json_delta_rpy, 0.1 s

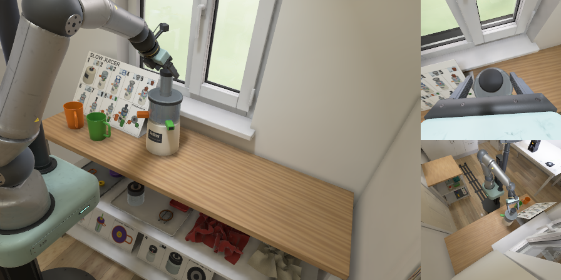R 104 590 355, 12 66 -74, 98 -19 -1, 85. Camera 656 -303 749, -29 79 -54, 89 43 14

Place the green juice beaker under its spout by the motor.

{"arm": {"position": {"x": -0.8, "y": -1.5, "z": 4.9}}}
